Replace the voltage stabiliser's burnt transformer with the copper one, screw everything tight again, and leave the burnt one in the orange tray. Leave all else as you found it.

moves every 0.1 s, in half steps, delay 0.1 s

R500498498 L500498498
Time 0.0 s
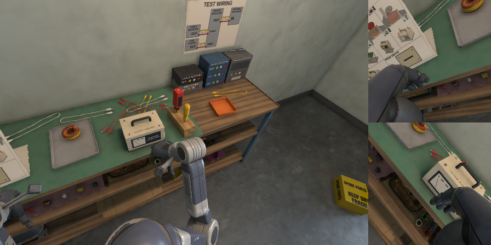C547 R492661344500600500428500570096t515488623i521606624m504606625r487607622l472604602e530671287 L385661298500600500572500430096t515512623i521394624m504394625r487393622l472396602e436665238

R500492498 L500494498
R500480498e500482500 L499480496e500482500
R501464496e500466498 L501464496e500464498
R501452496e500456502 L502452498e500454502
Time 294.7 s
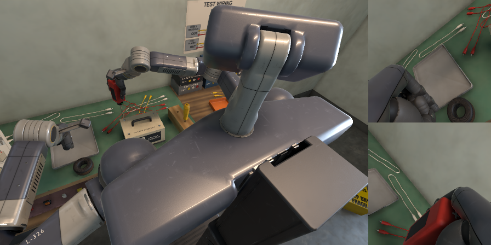C547 R438626408485599499421489560036t514513624i522564627m504564626r488555622l472556609e542593416 L409642348500600500548500412000t521456580i518453624m506457574r490460566l478461559e427599246

R505510497
R504510497
R504510499
R504510497
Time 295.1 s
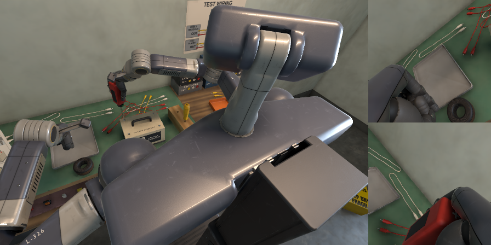C547 R439629408485599499421489560036t515513624i522564627m504564626r488555622l472556609e542595417 L409642348500600500548500412000t521456580i518453624m506457574r490460566l478461559e427599246

R504510499
R502510500
R504512497
R504514497
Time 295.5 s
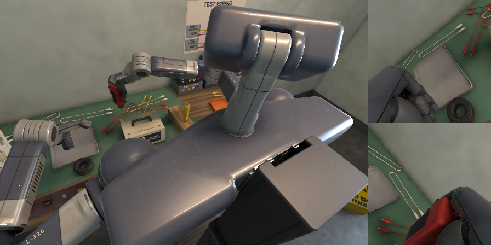C547 R439630408485599499421488560036t515513624i522564627m504564626r488555622l472556609e542596417 L409642348499600500548500412000t521456580i518453624m506457574r490460566l478461559e427599246

R502516500t505536491
R502518502498502498500
hold
hold
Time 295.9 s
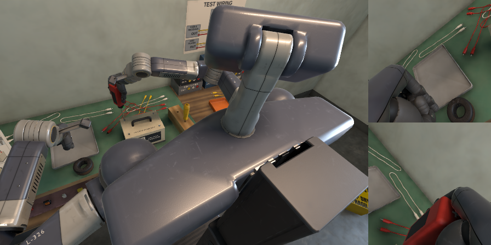C547 R439631408485599499421489560036t516513624i522564627m504564626r488555622l472556609e542596417 L409642348499600500548500412000t521456580i518453624m506457574r490460566l478461559e427599246

hold
R502518500
hold
hold
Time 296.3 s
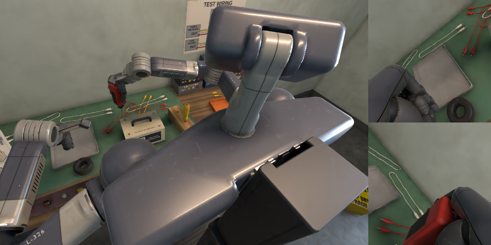C547 R438631408485599499421489560036t516513624i522564627m504564626r488555622l472556609e542597417 L409642348500600500548500412000t521456580i518453624m506457574r490460566l478461559e427599246

hold
hold
R504518499
hold
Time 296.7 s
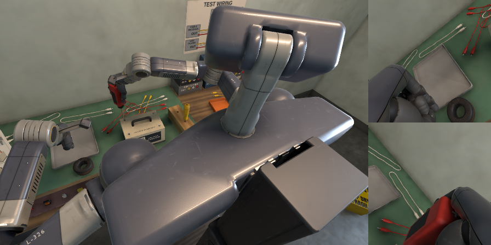C547 R438631408485599498421489560036t516513624i522564627m504564626r488555622l472556609e542597417 L409642348500600500548500412000t521456580i518453624m506457574r490460566l478461559e427599246

hold
hold
hold
hold
